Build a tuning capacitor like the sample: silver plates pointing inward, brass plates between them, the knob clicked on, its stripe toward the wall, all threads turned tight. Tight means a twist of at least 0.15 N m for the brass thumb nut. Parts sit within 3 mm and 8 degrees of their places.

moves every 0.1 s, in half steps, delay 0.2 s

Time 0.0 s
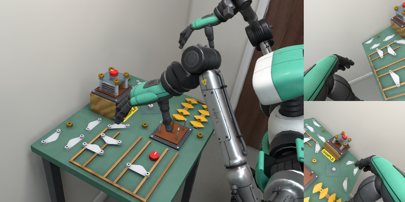C535 R549603485500600500406500534096t515488623i521606624m504606625r487607622l472604602e622599530 L506605378500600501594500466096t515512623i521394624m504394625r487393622l472396602e561615317

hold
R504492499e492502501 L502492499
R506474498501500502500e483496500 L506474498501500502500e486496509
R507456497e480484499 L508454499e478490515
R507444497e483472496 L506446498e479478519
R504442499e488464492 L504442499e484468521
R500450500500500500500e492466490 L502450499500500500500e488468519
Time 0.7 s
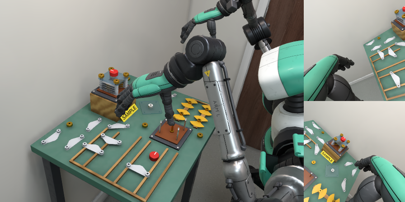C535 R551594485499600500406499534096t515488623i521606624m504606625r487607622l472604602e618595529 L507596378499600501594502466096t515512623i521394624m504394625r487393622l472396602e557611320

R496464501e498472494 L498464501e494474513
R494470502e499474496 L494470502e494478513
R494470502e499472496 L494470502e493478515
R496478501499500498500e499476498 L497478503499500498500e494482513
R496494501e496492500 L496496501e490500514
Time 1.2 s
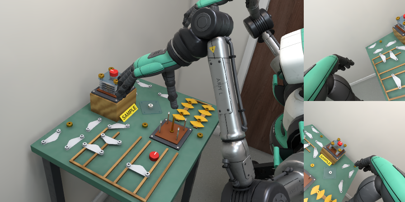C535 R550582485499600500406499534096t515488623i521606624m504606625r487607622l472604602e617587527 L506585378499600501594502466096t515512623i521394624m504394625r487393622l472396602e555604324

R496504501 Le493510509
hold
hold
hold
hold
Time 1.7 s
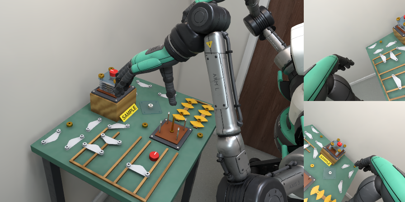C535 R549583485500600500406500534096t515488623i521606624m504606625r487607622l472604602e617586528 L505586378500600501594500466096t515512623i521394624m504394625r487393622l472396602e554605326

B504505496
B512513488
B522522479
B529528473
B533532470
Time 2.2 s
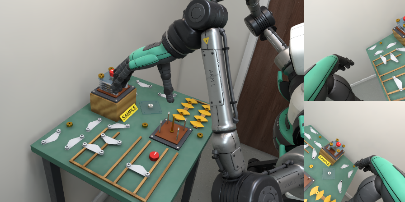C535 R547582486499600500407499537096t515488623i521606624m504606625r487607622l472604602e615586526 L500585380499600501593501463096t515512623i521394624m504394625r487393622l472396602e545605326

B533533469
B531532470
B527527473
B521520480
B512512489
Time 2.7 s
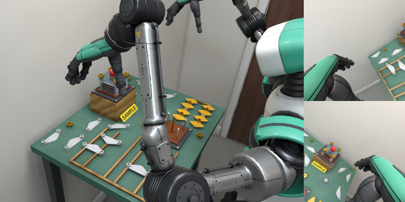C535 R533583487500600500412500547096t515488623i521606624m504606625r487607622l472604602e606586519 L474586387500600501589501454096t515512623i521394624m504394625r487393622l472396602e515605329

hold
hold
hold
hold
hold
